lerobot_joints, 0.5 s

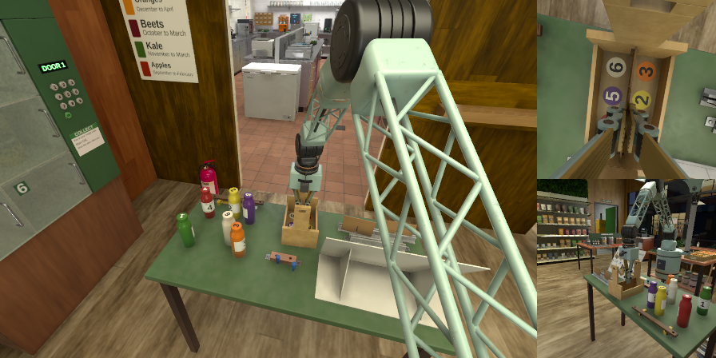R joints -19 51 92 0 38 14, 838 276 91, 0 0 -100, 8 -100 0, 2. Torso joints 147. Base. Camera 65 231 814, 79 20 -57, 24 -97 0
{"j1.pos": -18.9, "j2.pos": 50.6, "j3.pos": 91.6, "j4.pos": 0.0, "j5.pos": 38.0, "j6.pos": 14.3, "grip.pos": 1, "t1.pos": 147.1, "forward.pos": 0.0, "left.pos": 0.0, "turn_left.pos": 0.0}

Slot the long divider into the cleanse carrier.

{"j1.pos": -18.9, "j2.pos": 50.6, "j3.pos": 91.6, "j4.pos": 0.0, "j5.pos": 38.0, "j6.pos": 14.3, "grip.pos": 10, "t1.pos": 147.1, "forward.pos": 0.0, "left.pos": 0.0, "turn_left.pos": 0.0}
